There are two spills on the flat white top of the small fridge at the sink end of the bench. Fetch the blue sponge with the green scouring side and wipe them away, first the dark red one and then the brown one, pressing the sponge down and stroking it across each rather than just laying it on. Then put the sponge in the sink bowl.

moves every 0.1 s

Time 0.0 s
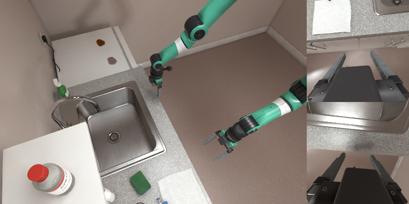C558 R508733420500600500462500592080e550629430 L575733325456588482461500592080e648641355

hold
R499500501
R495500503501501502500
R487500507502502506500
R478500512504502511500
R468498518505503516500
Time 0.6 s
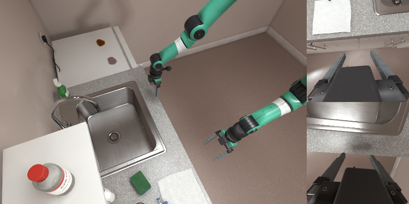C558 R504733422494600502463496593080e550629431 L575733325456588482461500592080e648641355

R459495521506504521500
R451490523506504525500
R443483521505502530500
R439475517503500533500
R438466510501498536500
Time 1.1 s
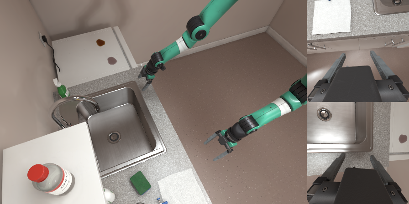C558 R482728431456589511473476593080e553631433 L575733325456588482462500592080e648641355

R441457500497494537500
R448451488494489537500
R459447474491483536500
R473446460488478532500
R483441448486472529500e514507508
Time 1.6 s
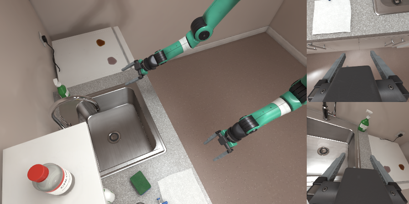C558 R460707425416554491471471591080e559635436 L575733325456588482461500592080e647641355

R485427440486467527500
R487416436488462524500
R494412439492459519500
R506424449498459513500
R519445463505460505500
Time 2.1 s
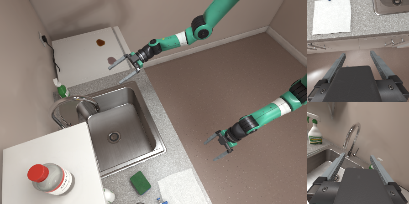C558 R456673399424521438435469569080e558635440 L575733325456588482462500592080e648641355

R527465479511464498500
R530483497516469491500
R530497514520476486500
R528506530524483482500
R525511543526490480500
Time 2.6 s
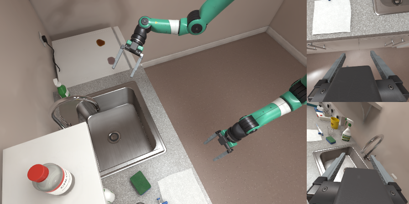C558 R469665398462546420408469526080e552631444 L575733325456588482462500592080e648641355

R522511552526496479500
R520508556524502479500
R519504555522505480500
R517501551520508482500
R514499545517508485500
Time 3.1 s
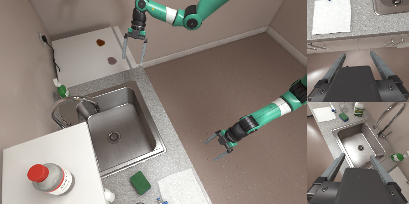C558 R478668421481580443403491520080e548628448 L575733325456588482462500592080e648641355

R512498537514508488500
R509497527510506491500
R506497517506504495500
R503499508503502497500
hold
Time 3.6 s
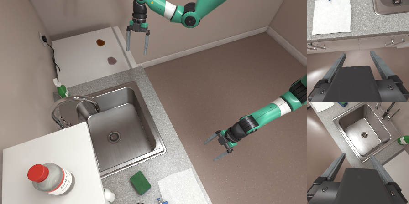C558 R482667433487589457404500529080e546626450 L575733325456588482461500592080e648641355

hold
hold
hold
B500500504
B501501513
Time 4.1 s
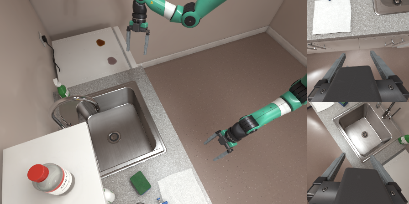C558 R482668432488590457404500528080e546626449 L576733325456588481461500592080e648641355

B503501524
B504502534
B504502543
B505503552
B506504561
